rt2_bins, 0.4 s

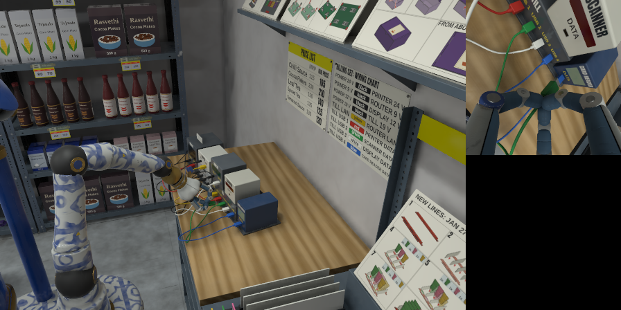R 543 187 975, 61 -3 -79, 36 -88 31, 1, tips 0 -9 133, 5 3 131, -8 6 133. Base. Camera 139 -906 1790, 38 80 -46, 90 -44 -2

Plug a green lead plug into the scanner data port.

0 158 164 119 128 115 135 254 128 130 126 125 126 125 130 126 126 128 128 128
